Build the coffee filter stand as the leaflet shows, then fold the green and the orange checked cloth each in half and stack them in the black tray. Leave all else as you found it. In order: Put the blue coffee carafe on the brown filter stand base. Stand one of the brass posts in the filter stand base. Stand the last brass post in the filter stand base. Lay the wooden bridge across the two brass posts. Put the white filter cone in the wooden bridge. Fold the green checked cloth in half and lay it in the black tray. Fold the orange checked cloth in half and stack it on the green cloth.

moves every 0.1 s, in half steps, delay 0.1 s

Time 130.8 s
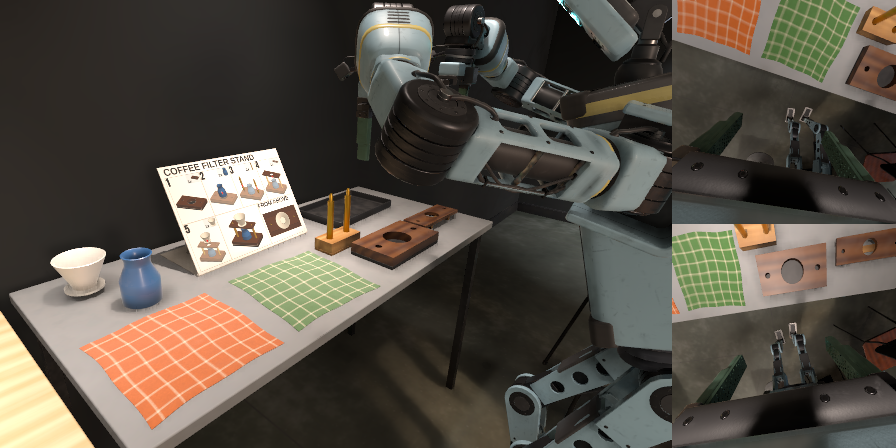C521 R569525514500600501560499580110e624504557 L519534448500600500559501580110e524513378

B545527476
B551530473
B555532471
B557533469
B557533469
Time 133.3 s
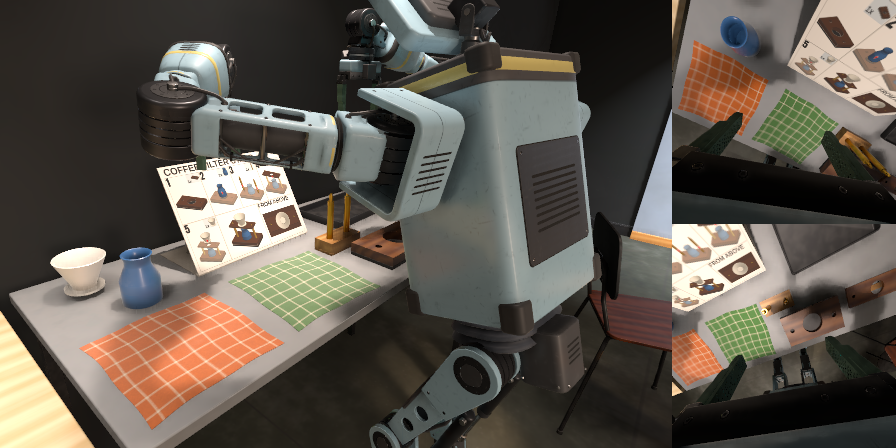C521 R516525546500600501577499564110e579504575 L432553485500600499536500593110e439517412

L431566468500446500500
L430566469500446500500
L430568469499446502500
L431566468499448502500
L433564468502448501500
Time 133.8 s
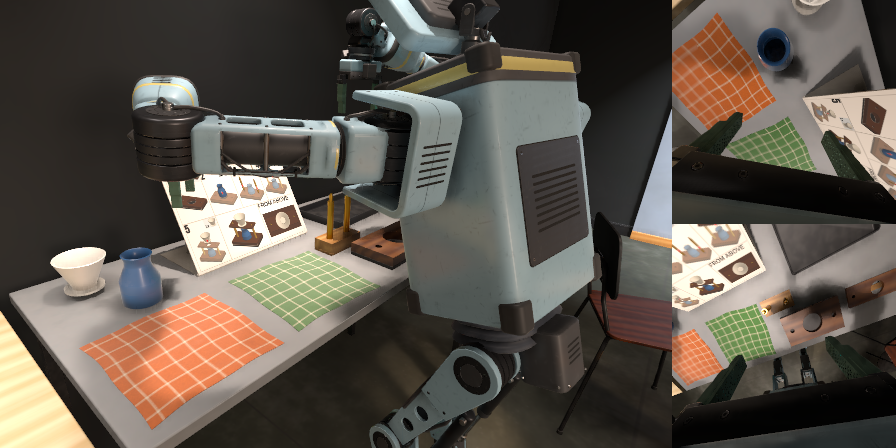C521 R516525546500600501577499564110e579504575 L413571476500600499486501599110e439524405

L433566468502446501500
L436564471499450502500
L442558473499454502500
L454544480500464500500
L467530484502476501500
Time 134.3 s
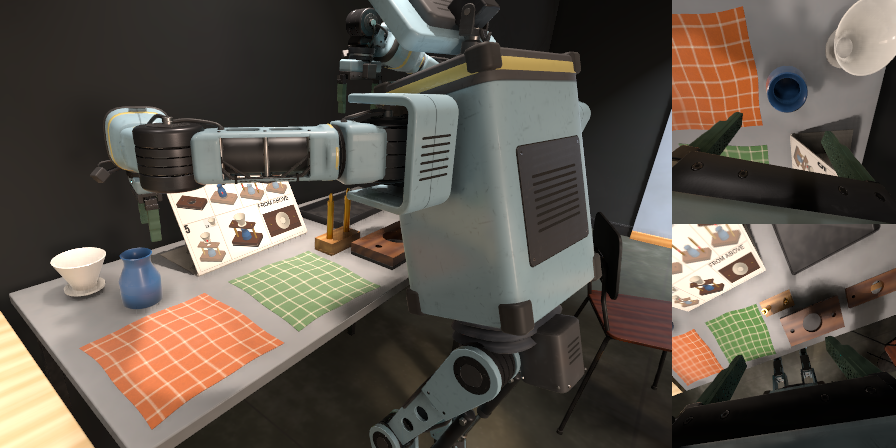C521 R516525546500600501577499564110e579504575 L396588468500600499443501582110e439529405

L483514494501488503500
hold
hold
hold
hold
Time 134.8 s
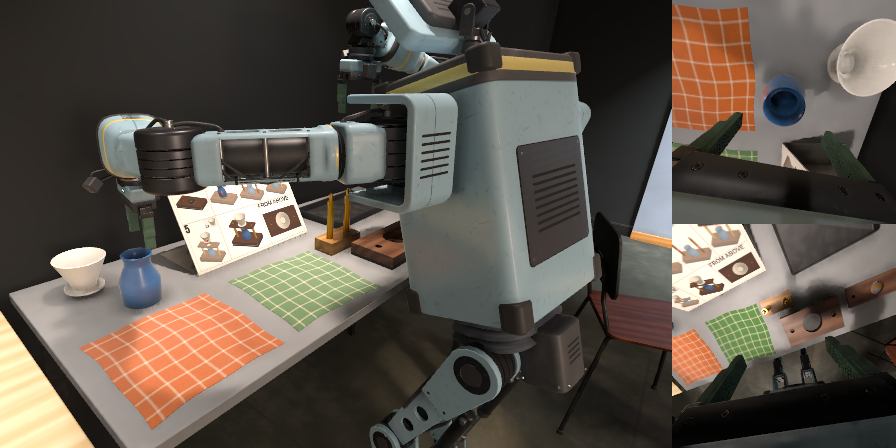C521 R516525546500600501577499564110e579504575 L393591467500600500436500577110e439530406

hold
L493516491
L485536482
L484562480
L488578485501500498500
L494584492
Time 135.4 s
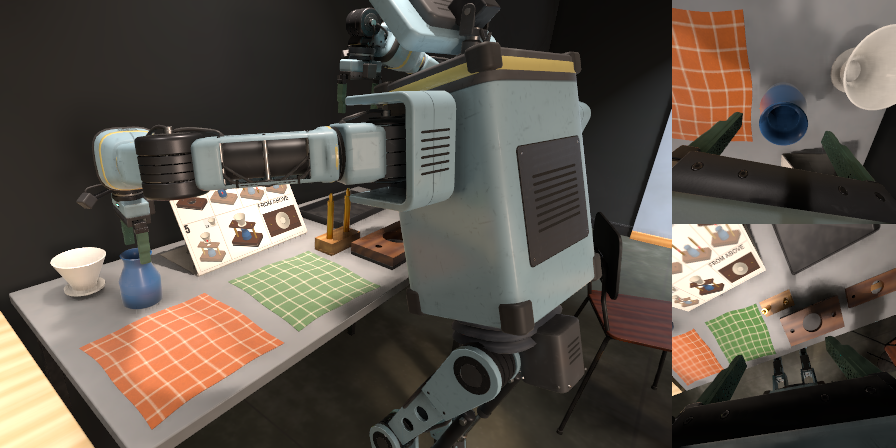C521 R516525546500600501577499564110e579504575 L390601464500600500436500577110e439532406

L499578497
L500562500
L500542500
L500520500
L500506500
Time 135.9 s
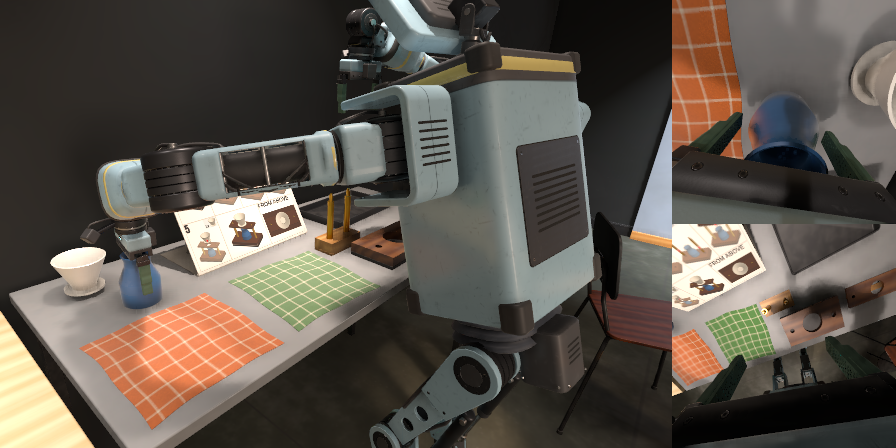C521 R516525546500600501577499564110e579504575 L390617463501600500436500577110e439539409

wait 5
L502500501
hold
hold
hold
L500500500500500500460
L500500500500500500460
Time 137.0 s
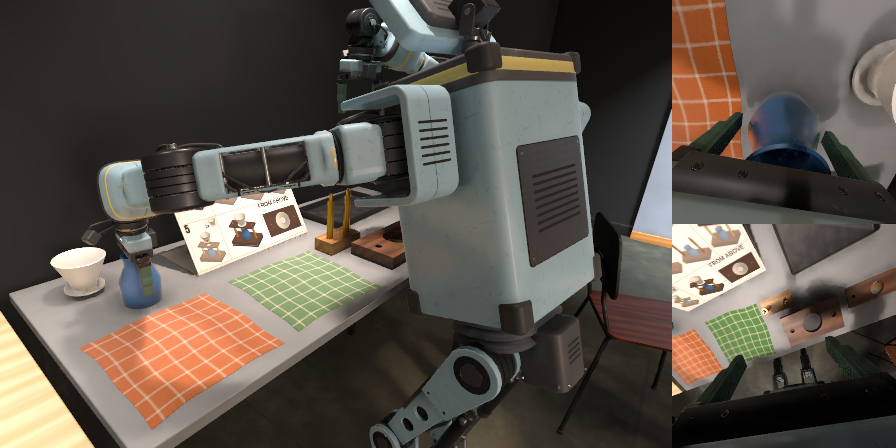C521 R516525546500600501577499564110e579504575 L390617463500600500436500577110e439539409

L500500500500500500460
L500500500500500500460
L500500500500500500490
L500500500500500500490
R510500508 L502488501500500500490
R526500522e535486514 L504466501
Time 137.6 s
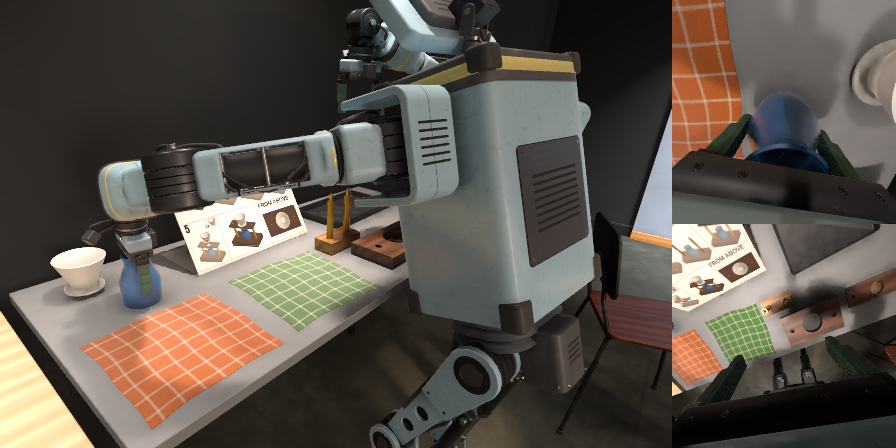C521 R516525546500600501577499564110e579504575 L390617463500600500436500577087e439539409

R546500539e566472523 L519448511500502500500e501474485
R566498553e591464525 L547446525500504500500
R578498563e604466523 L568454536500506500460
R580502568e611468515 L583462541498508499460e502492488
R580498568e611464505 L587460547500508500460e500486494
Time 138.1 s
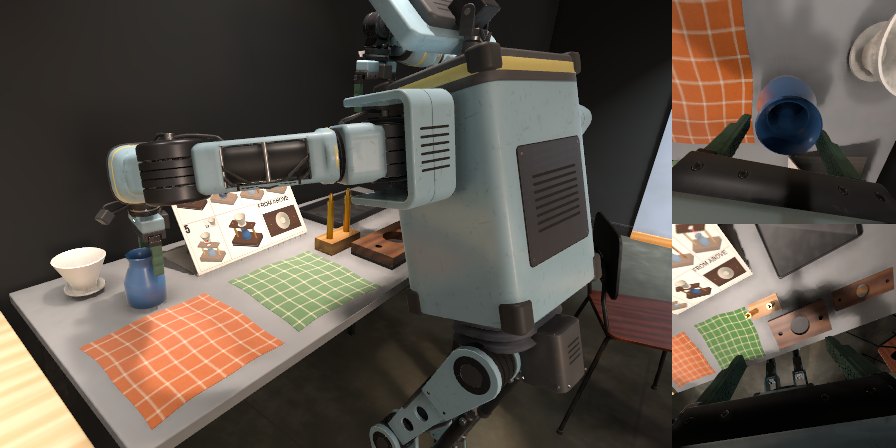C521 R530525557501600501577499564110e598497580 L399607468500600500439500579089e440534405

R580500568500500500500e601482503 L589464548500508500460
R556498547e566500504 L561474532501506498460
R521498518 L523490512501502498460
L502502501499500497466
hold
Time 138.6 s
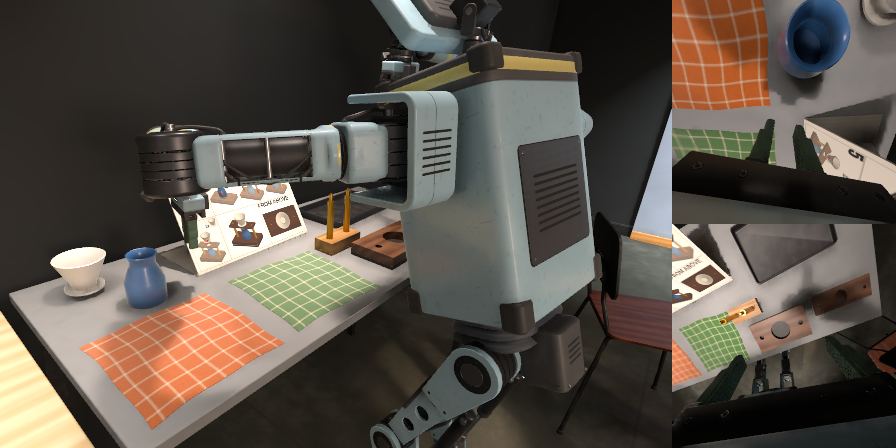C521 R546525571500600500577500564110e618493581 L417598477500600500443500582020e440531405

hold
hold
L500476500500500500540
L493458495500500500540
L474458484500498500540
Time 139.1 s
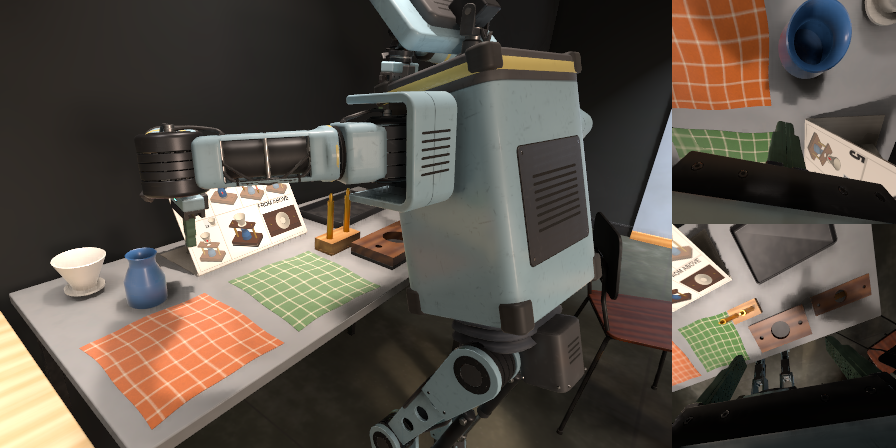C521 R546525571500600501577499564110e618494581 L416597477501600499443501582006e440531405

L450474472500494500540
L430486463500490500540
L421494458500490500540
L432498464499492502540
L452498475499496502532
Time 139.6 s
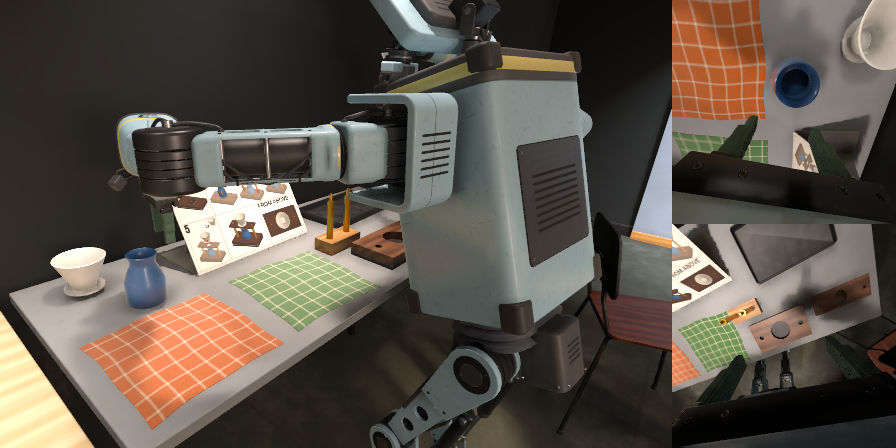C521 R545525571500600501577499564110e618494581 L402590469501600500438501579078e440530403

L475500487499498502500
hold
L500500500
hold
L498502499
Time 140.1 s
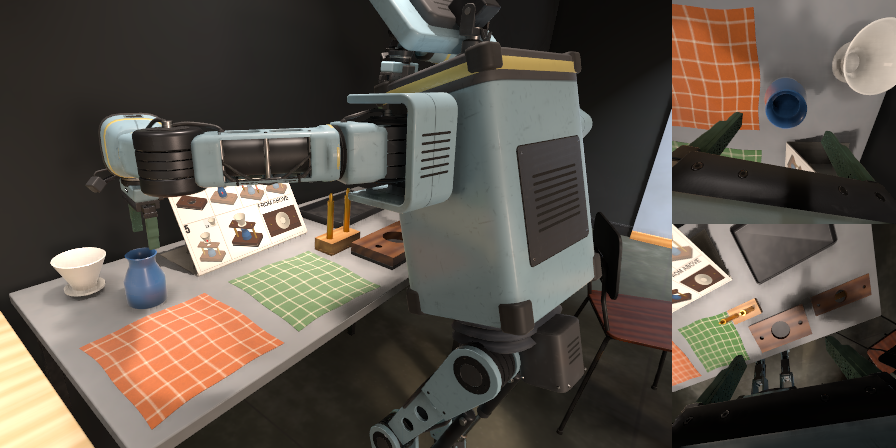C521 R545525571500600501577499564110e618494581 L396590466500600499436500577110e440530403

L493518495
L487540489502500501500
L485566488
L489582490
L495586496e497520516
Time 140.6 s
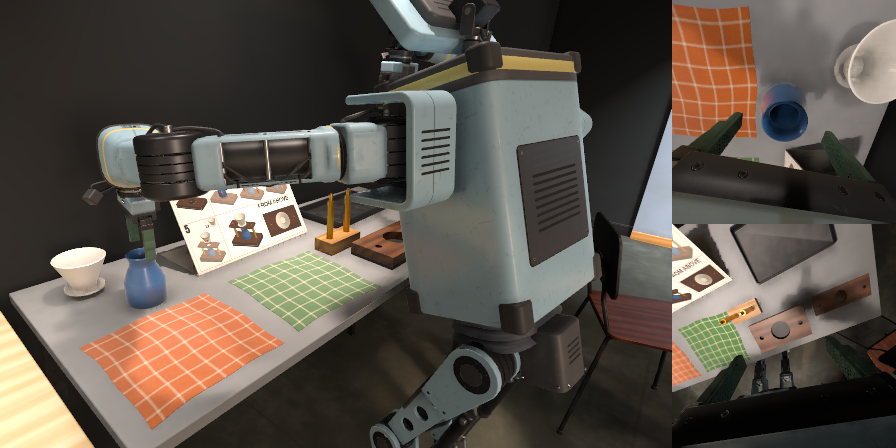C521 R545525571500600501577499564110e618494581 L393598464500600500436500577110e440532404

L498580499
L499560502
L501542498
L500522500
L500508500
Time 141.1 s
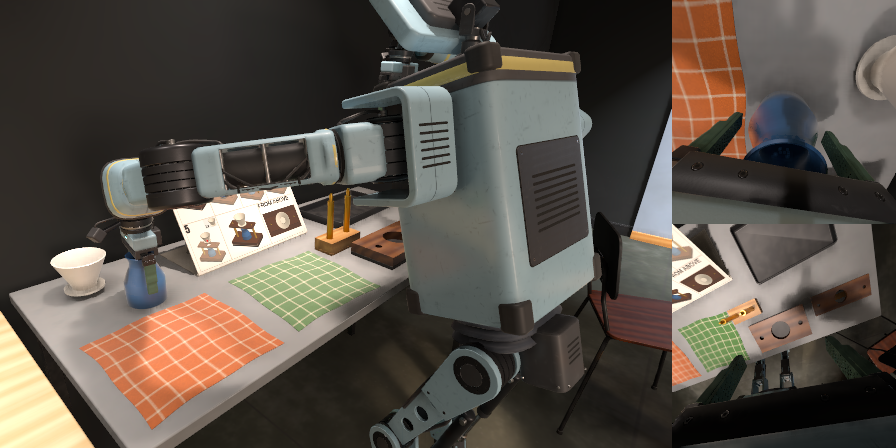C521 R545525571500600501577499564110e618494581 L393617463500600500436500577110e440538407

hold
hold
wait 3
L497498501
hold
hold
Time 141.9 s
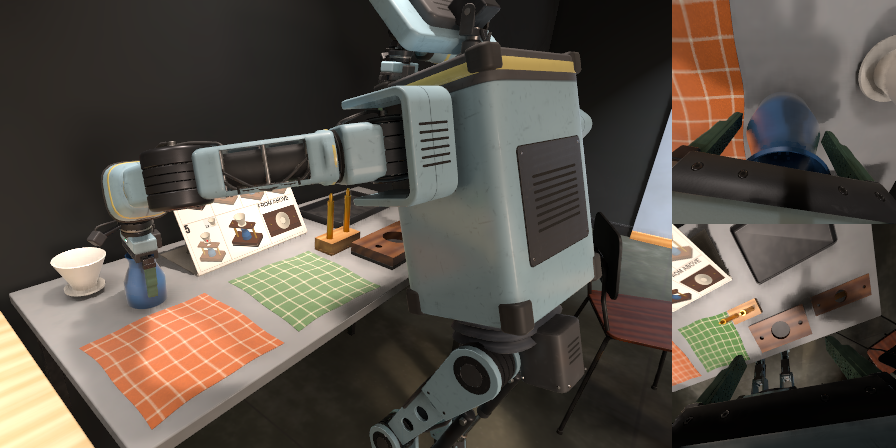C521 R545525571500600501577499564110e618494581 L392618463499600500436499577110e440538408

hold
L500502500500500500460
L500502500500500500460
L501500498500500500460
L501500498500500500460
L500500500500500500490
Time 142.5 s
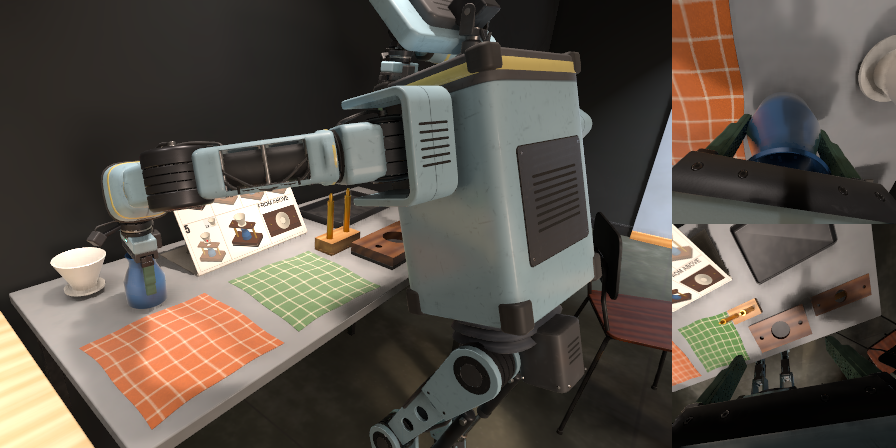C521 R545525571500600501577499564110e618494581 L392618463499600500436499577087e440538408

L500500500500500500490
R510500508 L500486500500500500490
R525500519e531492496 L500464500
R544500537e553494495 L509446505
R561500551e562508498 L525440513500502500500
R572502561 L548448525500504500500
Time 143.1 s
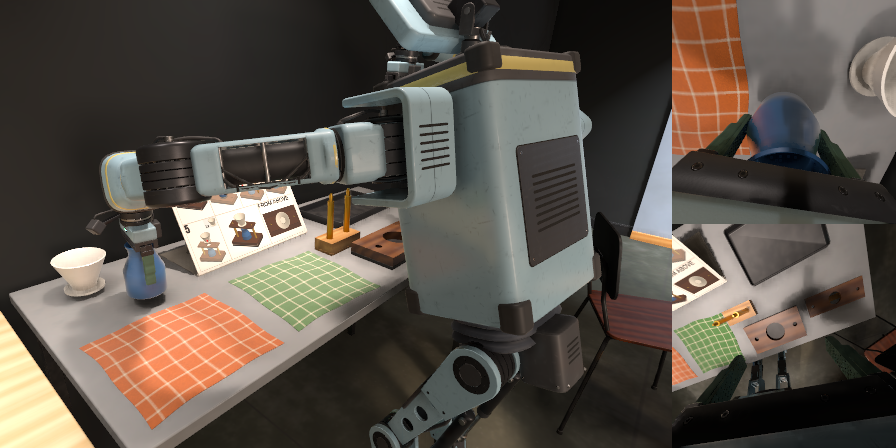C521 R552525576500600501577499564110e624493581 L394610464499600500437499577087e440536406

R577500565 L570460541501506498500
R579500565 L587470549501508498500
R581500566500500500500 L592472551500510500500
R579500565e559520489 L593474549500508500500
R579500565 L595474550501508498500
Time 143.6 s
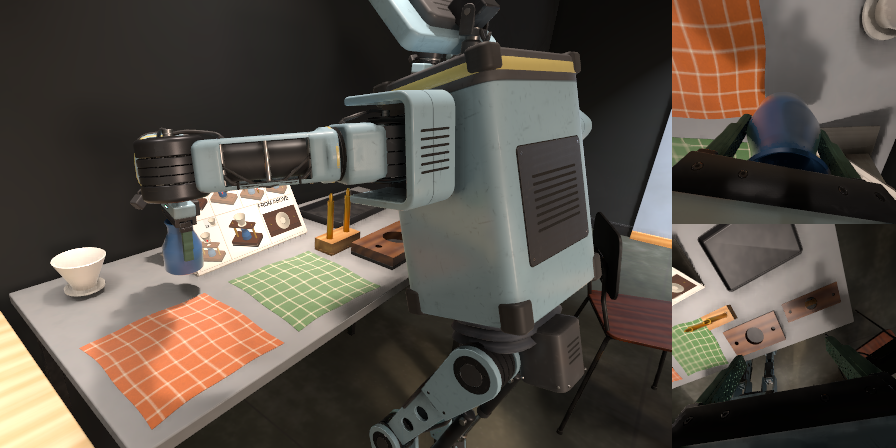C521 R573525594500600500577500564110e641500580 L415601475499600500442499581087e440533403

R577500565 L592472551501508498500e493490527
R579502565 L594472552498510499500
R577500565e537508485 L594472552498510499500
R572500561e534496482 L594472552501508498500
R559500550502500501500e524498487 L592474551501508498500
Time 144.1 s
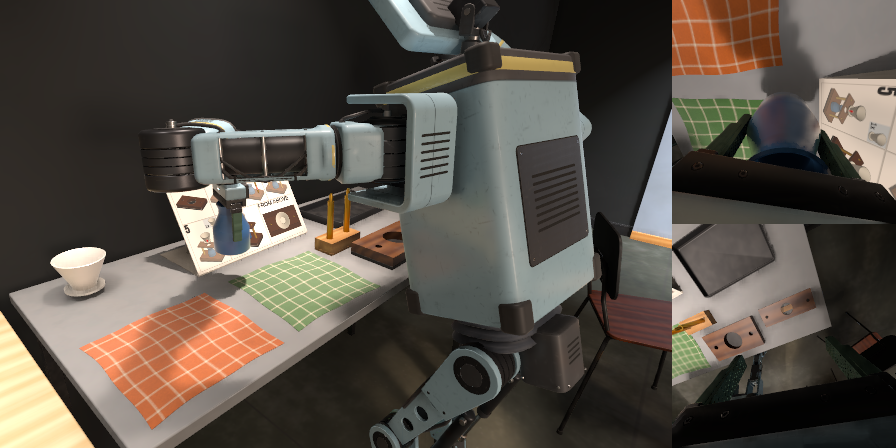C521 R595525611500600500577500564110e653505577 L440594489499600500449500586087e438531411

R544500537e515502493 L593474549500508500500
R526500522e508502496 L593474549500508500500
R511498510 L592470551501510498500
L593476549501510498500
L592472551500508500500
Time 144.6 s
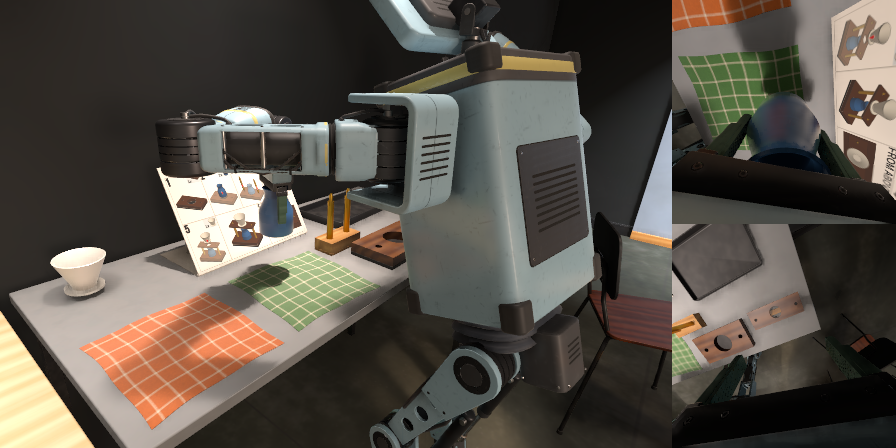C521 R603525618500600500577500564110e657505575 L466587503500600500456500590087e437530429

L593472549500508500500
L594472552500508500500e520484589
L592474551500510500500e527482592
L593474549500510500500e534484590
L590476546501508498500e538488585
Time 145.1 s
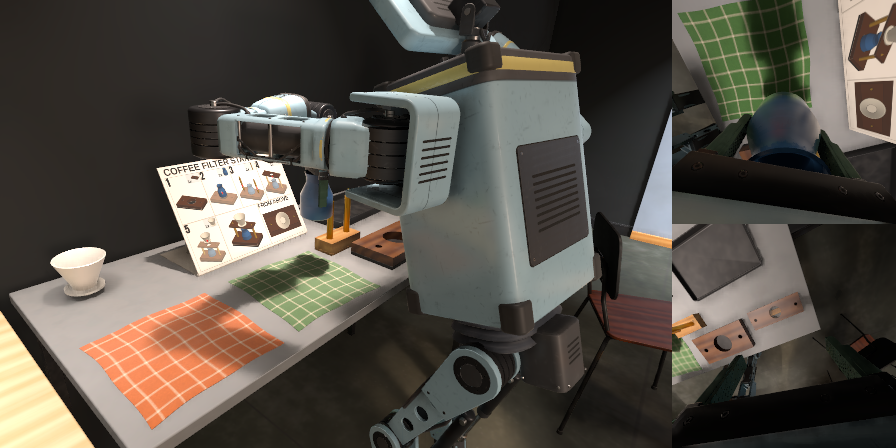C521 R603525618500600500577500564110e657505575 L491580517499600500464500593087e443527454

L579482542501506498500e538490573
L570496537500506500500
L566504536502506501500
L570520537500506500500
L576534543501508498500
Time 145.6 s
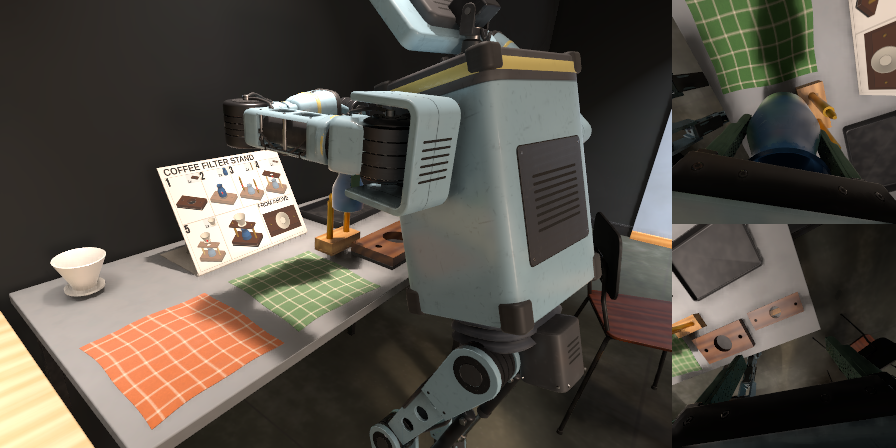C521 R603525618500600500577500564110e657505575 L512578527500600500469500595087e454525474

L584546546501508498500
L585550547500508500500
L584550546502510501500
L584550544503510499500
L582550543502508501500
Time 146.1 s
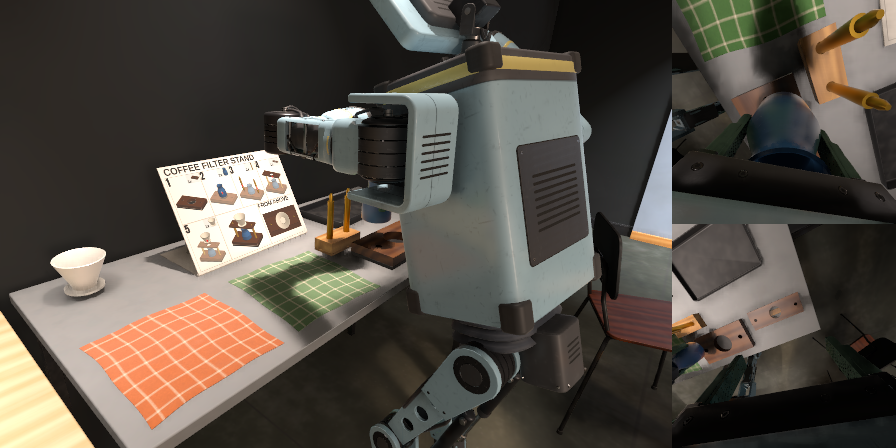C521 R603525618500600500577500564110e657505575 L534592540500600500477500597087e471532491

L578546544500508500500
L564544535501508498500
L537542521503506499500
L514530509
L501512503
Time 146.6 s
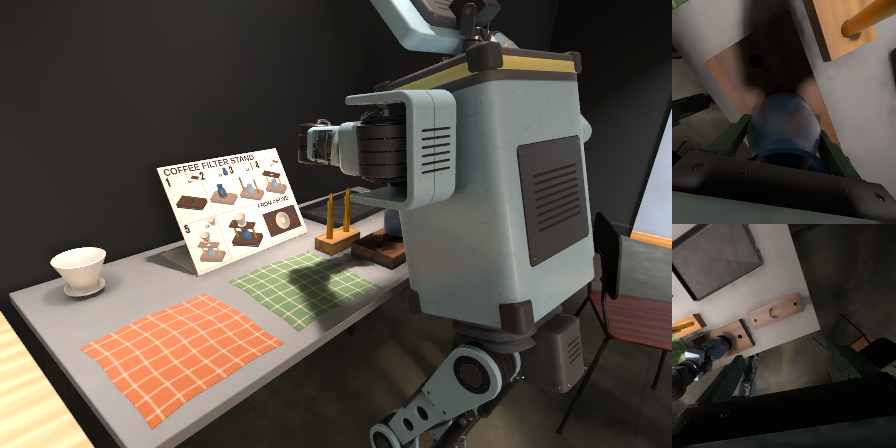C521 R603525618500600500577500564110e657505575 L550604548500600500483500599087e490540501

hold
hold
hold
L501502498
L501506498
L501508498
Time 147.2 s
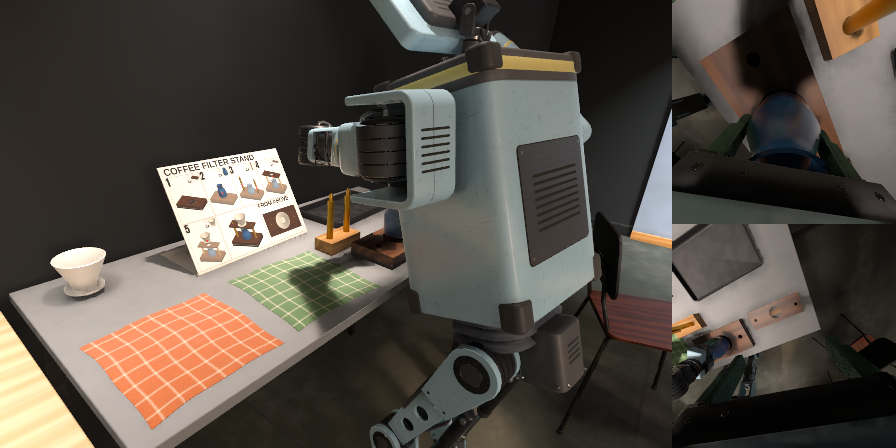C521 R603525618500600500577500564110e657505575 L550605548500600501483499599087e490541501

L500508500
L500510500
L500510500
L500510500
L500508500
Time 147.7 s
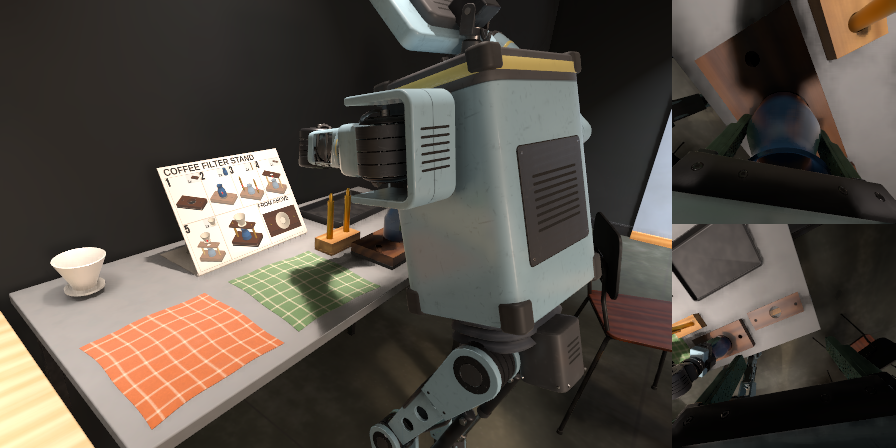C521 R603525618500600500577500564110e657505575 L550608548500600500483500599087e491542501

L500508500
L500510500
L500510500
L500510500
L500510500
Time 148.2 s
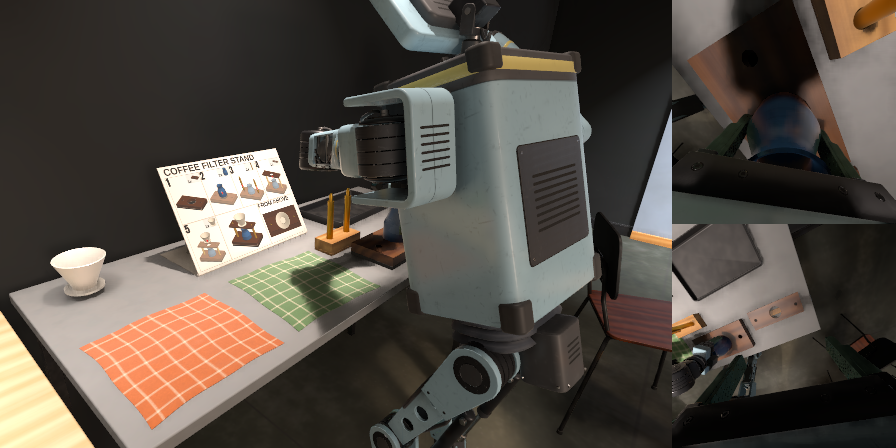C521 R603525618500600500577500564110e657505575 L550611548500600501483499599087e491544500

L500510500
L500508500
L500508500
L500510500
L500510500
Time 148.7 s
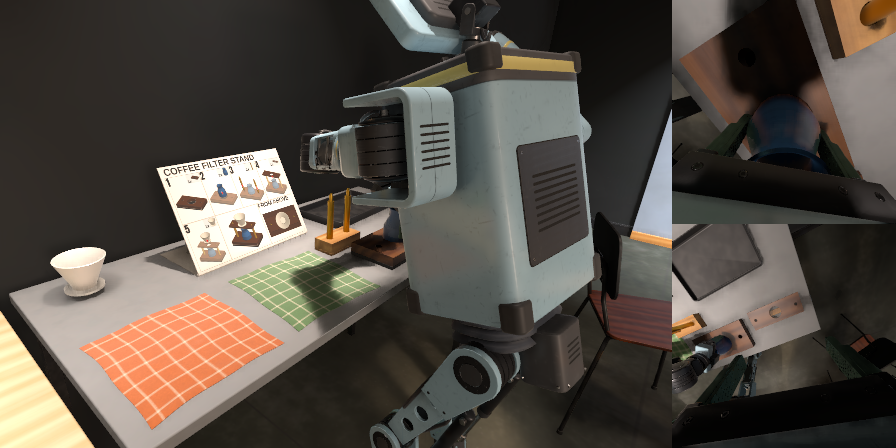C521 R603525618500600500577500564110e657505575 L550614548500600501483500599087e492545500

L500510500
L500498500
hold
hold
hold
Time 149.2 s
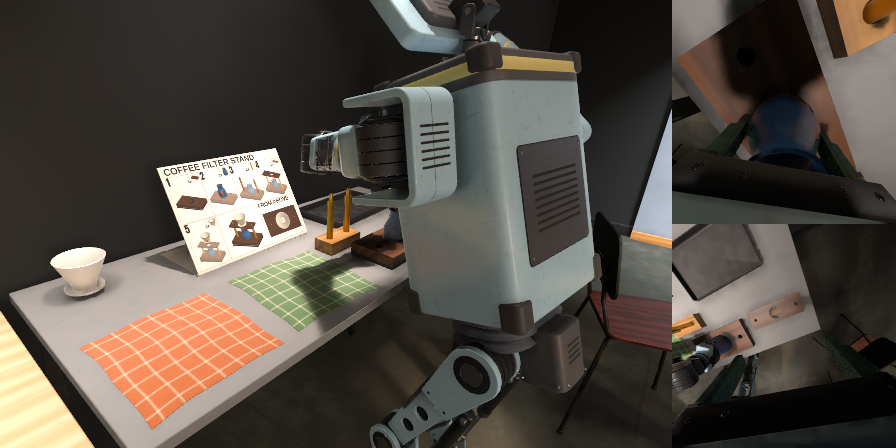C521 R603525618500600500577500564110e657505575 L550615548500600501483500599087e492546500

hold
hold
R483510488500498500460 L498500499500500500523
R461522472500494500460
R440534458500490500460
R427542449500488500463 L500494500
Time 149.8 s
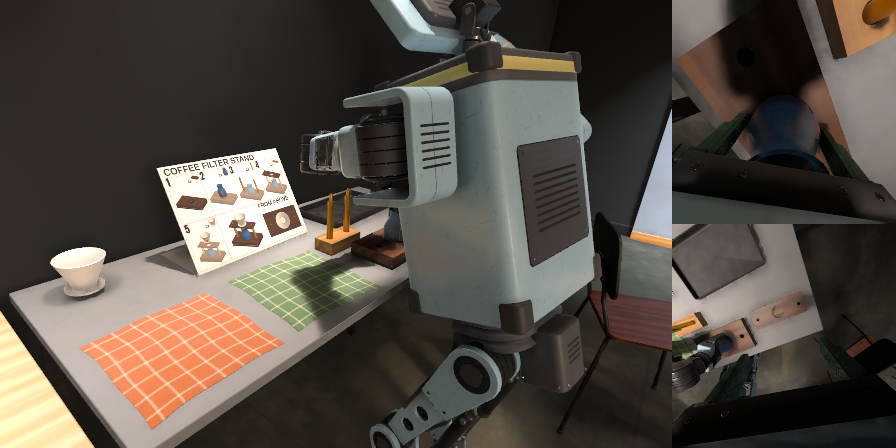C521 R599528615500600500576500566087e657505575 L550615548500600501483499599107e491546500

R420544445500486500500 L500476500
R418546444500486500500e468492512 L500454500
R417548441499486502500e464490513 L498428499
R417546441499486502500e459494515 L495410496
R417546441499486502500e448490516 L481404487
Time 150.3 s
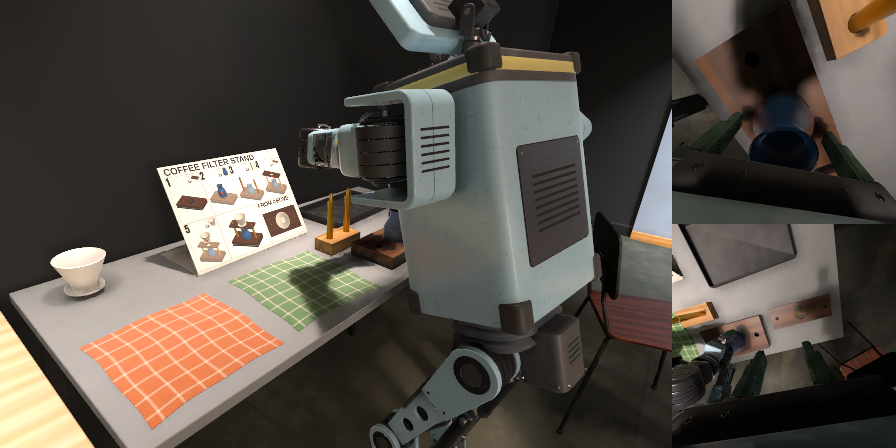C521 R578540601500600501567499575050e649504579 L550606548500600501483499599110e490541501

R417548441500486500500 L462410474
R417548441498486499500 L439432462
R415548441499486502500 L423448452
R416548443499486502500 L417462448497500501500
R418546442500486500500e419496508 L415468445
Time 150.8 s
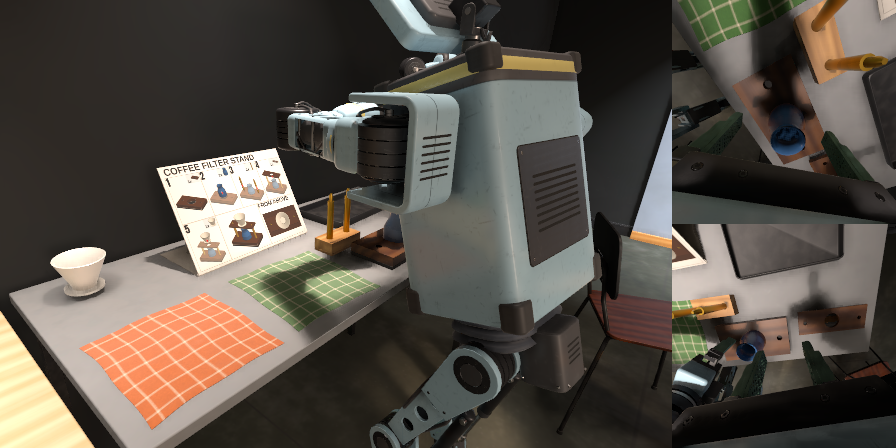C521 R555553585500600500556500583050e632503583 L538584540500600501483499599110e475529494

R418546442500488500500e412498503 L415470445
R418546442499488502500e411508501 L413470445
R417548441499486502500e412512497 L413470445
R418548444499486502500e406514491 L413468445
R420544445500486500500e408514485 L413468445
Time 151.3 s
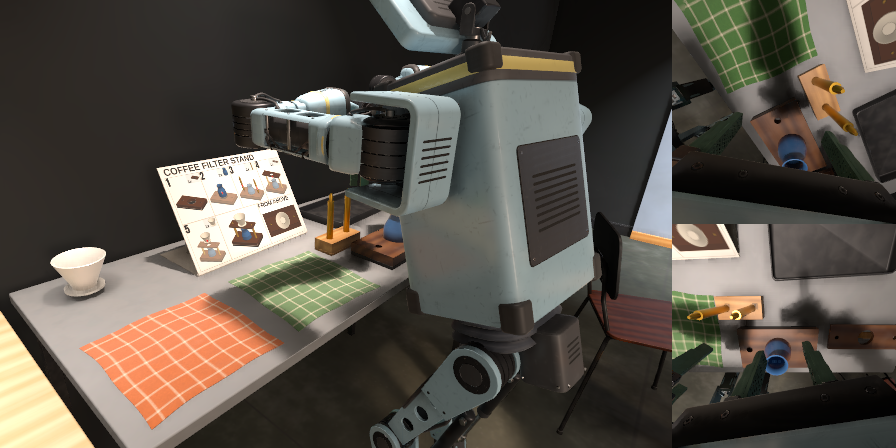C521 R533566569500600500545500589050e608504584 L514576525500600501483499599110e455525476

R427542447500488500500e414516481 L413470445
R442534459499490502500 L413470445
R459522471501492503500 L413468445
R480514485 L416468443
L415468445
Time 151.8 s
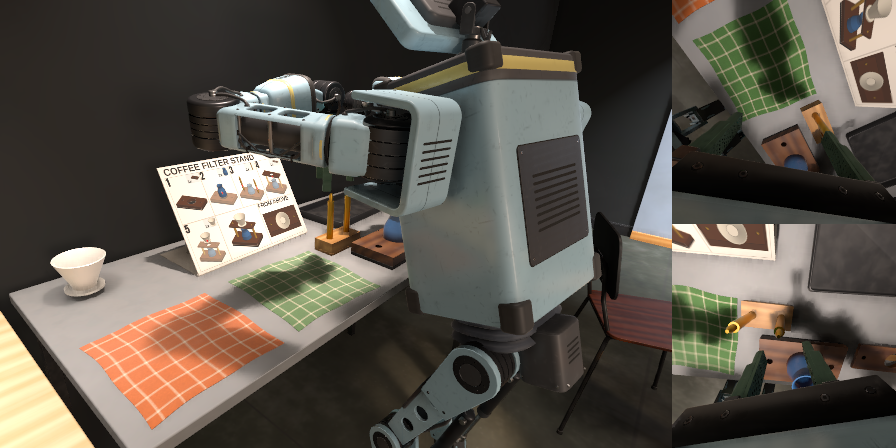C521 R515576557500600500535500593050e588508580 L491567510500600500483500599110e442522451

L413468445
L415470447
L418470448
L423472452
L441478463e502490446
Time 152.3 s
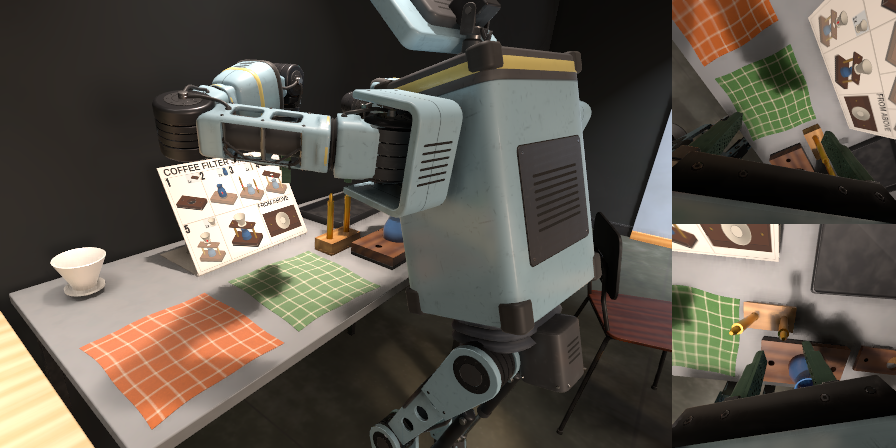C521 R514577556499600501535500594050e587509580 L468558495500600500483500599110e438521427

L459486473
L479492486
hold
L499500502
hold
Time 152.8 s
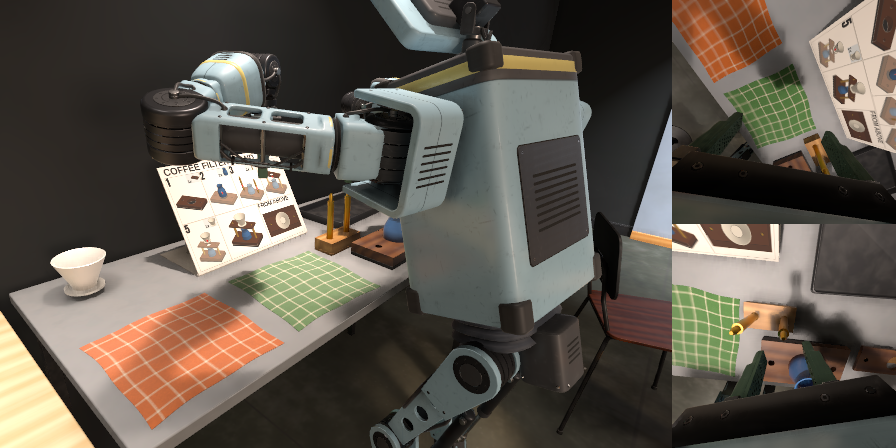C521 R514577556499600501535500594050e587508580 L458555489500600500483500599110e438520418

hold
hold
R495516502
R490538505498500499500
R489562507
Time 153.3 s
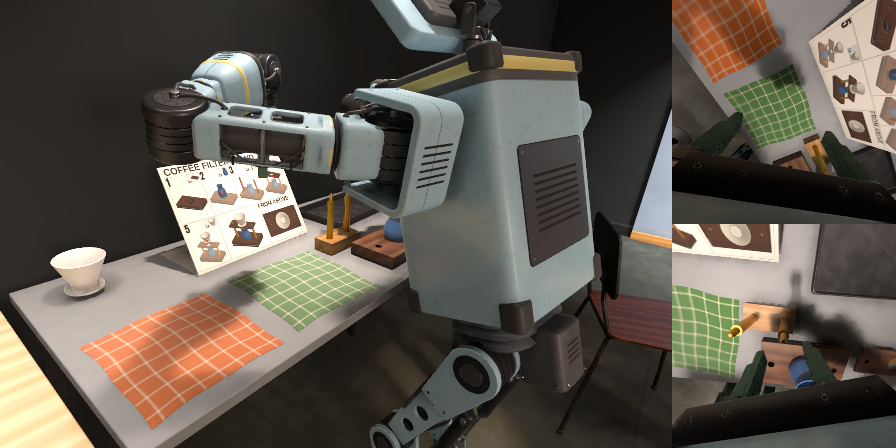C521 R514579557500600500535500594050e587509580 L458555489500600500483500599110e438520418

R490574505
R495576502
R497568501
R500554500
R500538500e492514497
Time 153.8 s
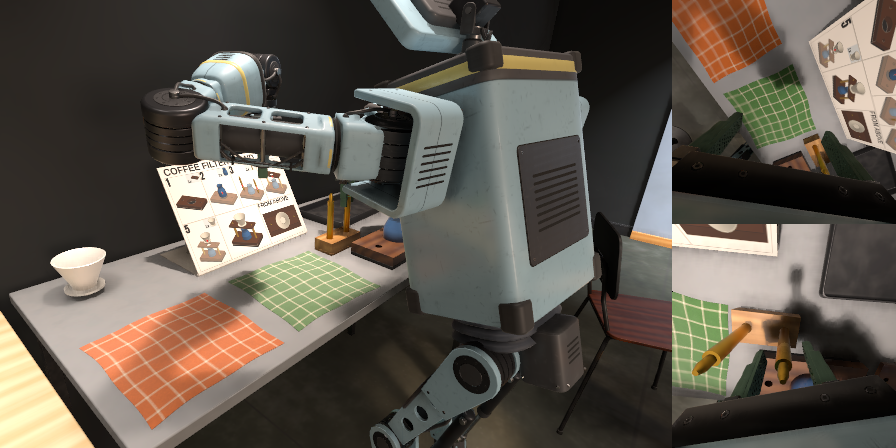C521 R512598558500600499535500594050e583520580 L458555489500600500483500599110e438520418

R500520500
hold
hold
hold
R500500500501500498460
R500500500501500498460
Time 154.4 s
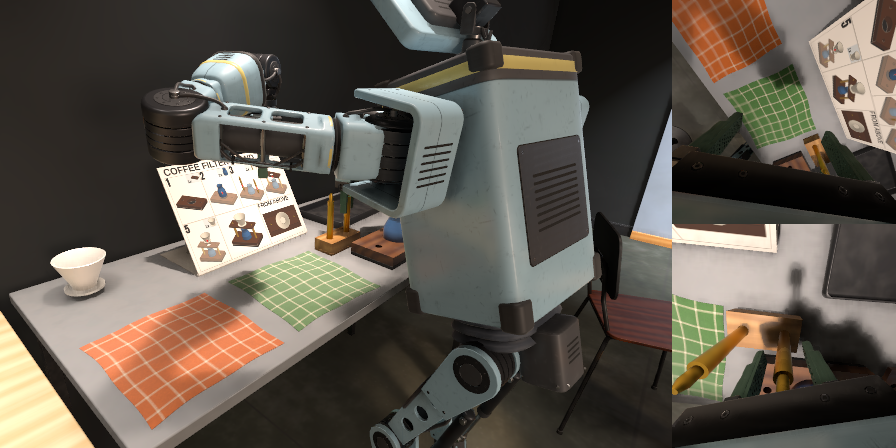C521 R512601557500600500535500594050e582522580 L458555489500600500483500599110e438520418

R500500500500500500460
R500500500500500500473
hold
hold
R500488500
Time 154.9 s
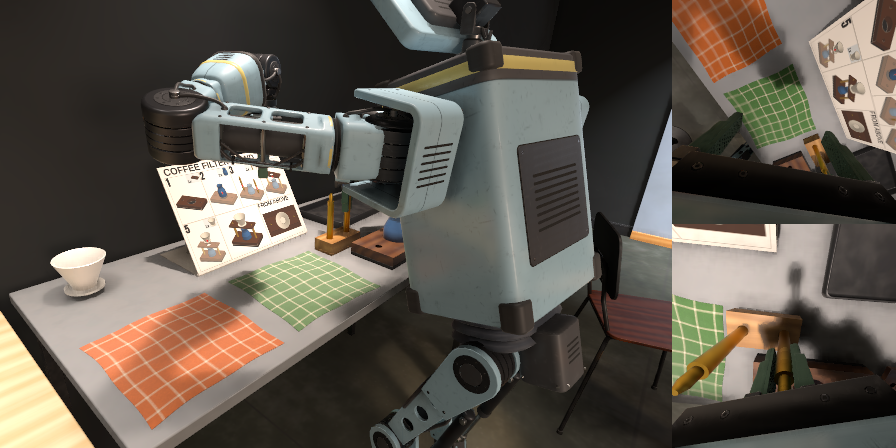C521 R512601557500600500535500594019e582522579 L458555489500600500483500599110e438520418

R500466500
R504442501
R508424501
R530428506500506500500
R559442512500516500500
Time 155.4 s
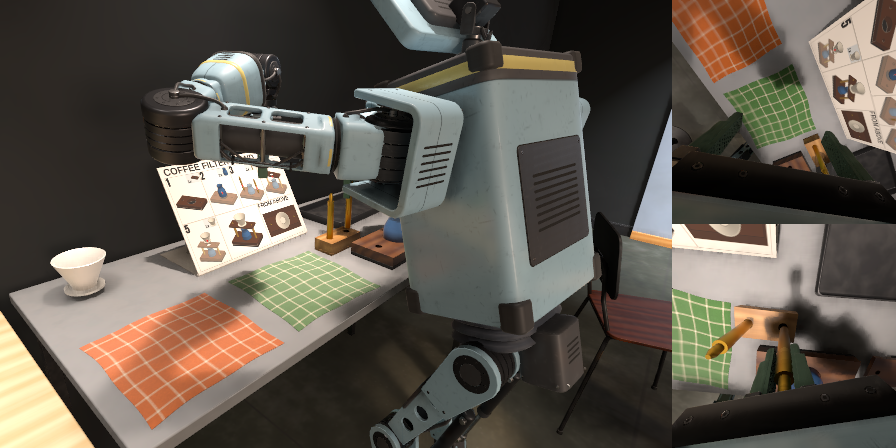C521 R513588558500600500536500593019e584516580 L458555489500600500483500599110e438520418

R582454520500524500500
R594458522500524500500e595468520
R595464520498524499500e598474515
R593472519498524499500e596486510
R585482519501520498500e591492506
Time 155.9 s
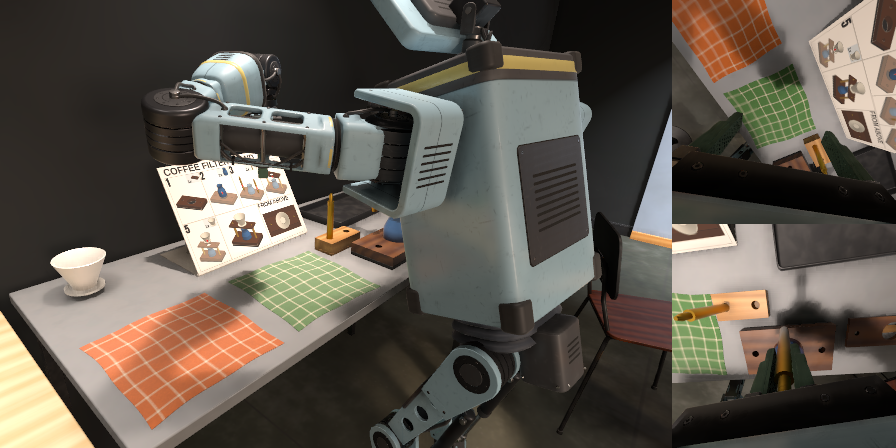C521 R537577563500600500554500584019e607508585 L458555489500600500483500599110e438520418

R569494515501516498500e571498502
R561504513500516500500
R567518515498518499500
R573536517499520497500
R571552516501522498500
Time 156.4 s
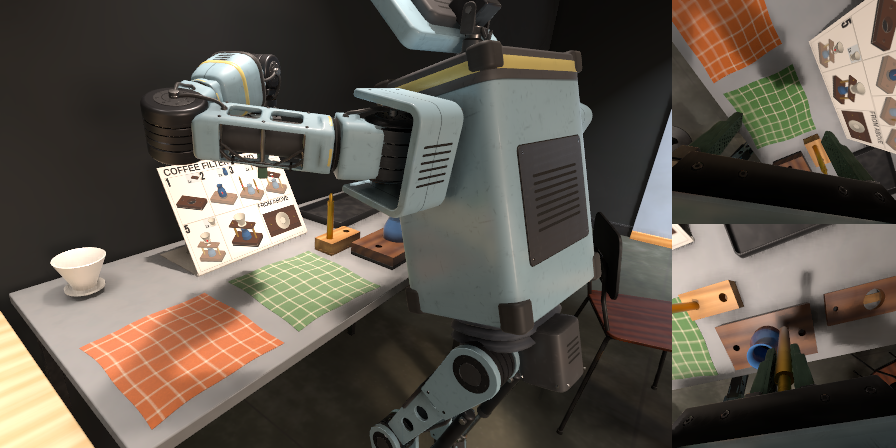C521 R556578567500600500568500573019e628509585 L458555489500600500483500599110e438519418

R554558510500520500500
R530550506500514500500
R511534504500508500500
R502516501500504500500
hold
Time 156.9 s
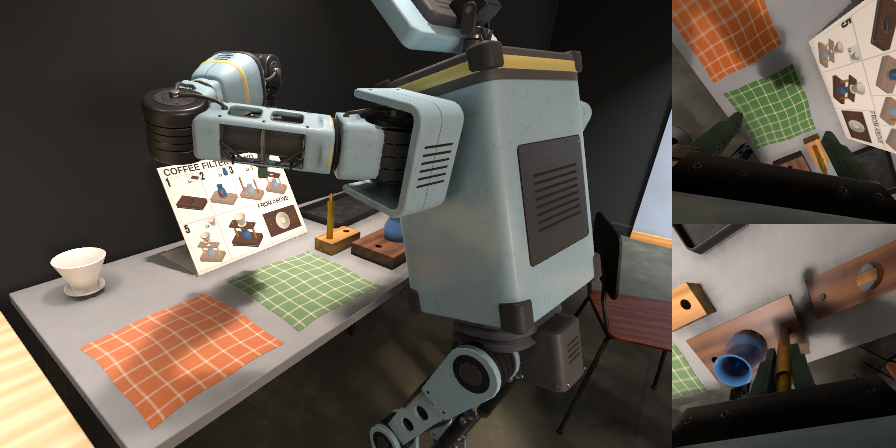C521 R566590569500600500577500563019e639517585 L458555489500600500483500599110e438519418

R500498500
hold
R503500499
R505502498
R508506496
R508506494e503496499
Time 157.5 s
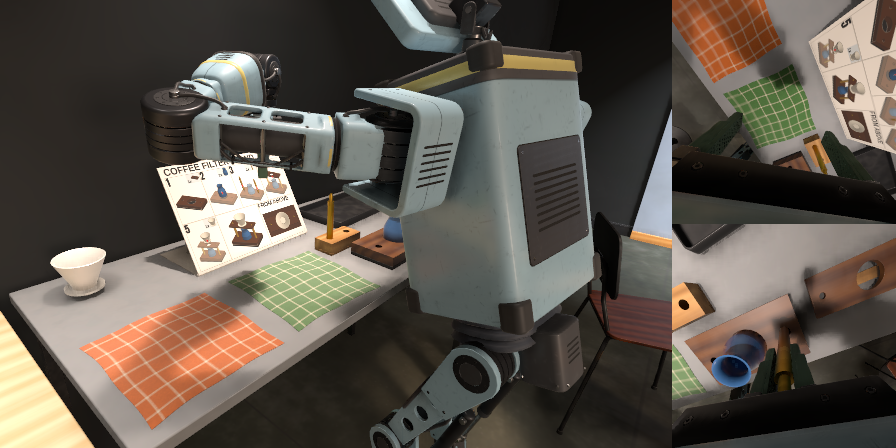C521 R567591569500600500577500563019e640517584 L458555489500600500483500599110e438519418

R508506494
R506504496
R503506497
R503510499
R500512500
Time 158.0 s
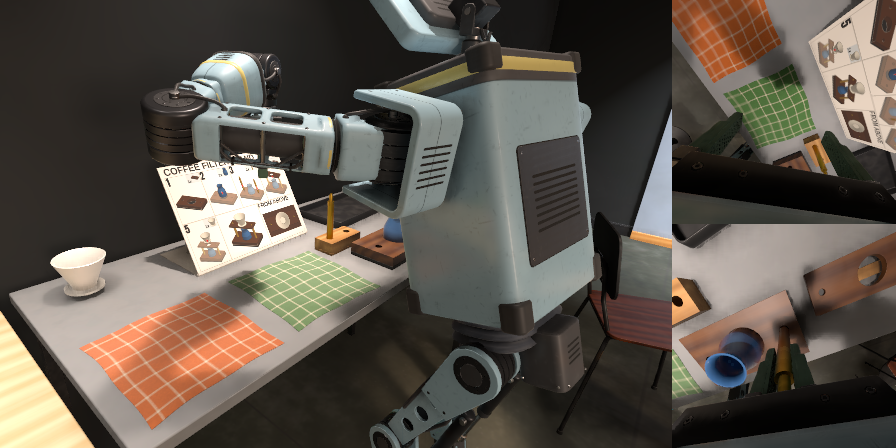C521 R568593567500600500577500563019e641517584 L458555489500600500483500599110e438520418

R499510502
R500510500
R500510500
R500512500
R500512500
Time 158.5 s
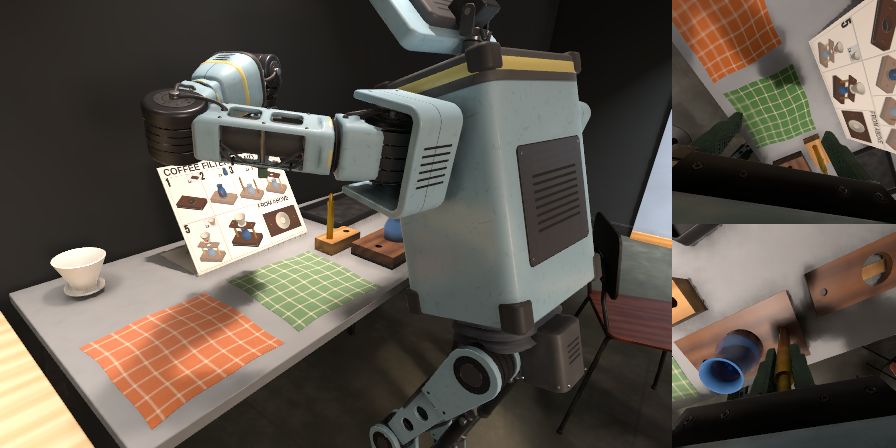C521 R568596568500600500577500563019e640519585 L458555489500600500483500599110e438520418

R500510500
R500510500
R500510500
R500510500
R500510500
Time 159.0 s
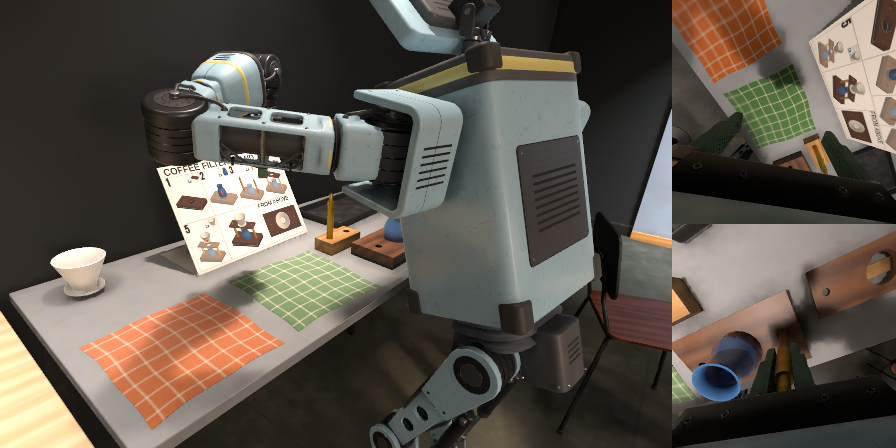C521 R568599568500600500577500563019e640520585 L458555489500600500483500599110e438520418

R500510500
R500510500
R500500500
hold
hold
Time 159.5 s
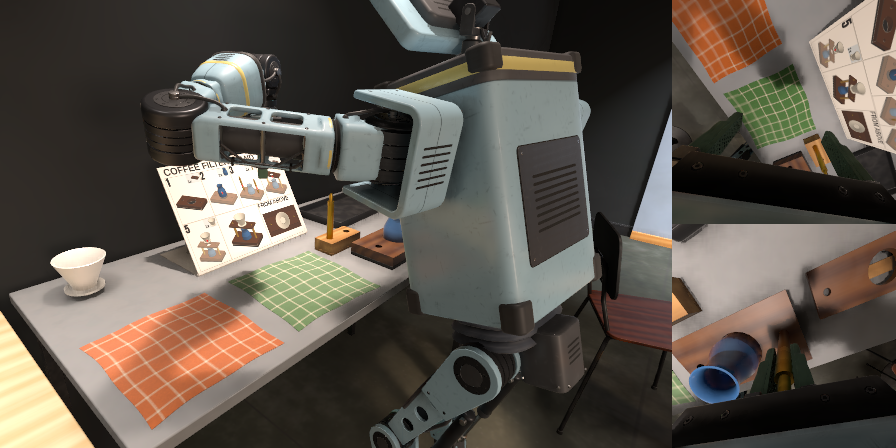C521 R568600567500600500577500563019e639521585 L458555489500600500483500599110e438520418

hold
hold
hold
R500498500500500500531 L485500488
R500500500 L471500475
L457500464
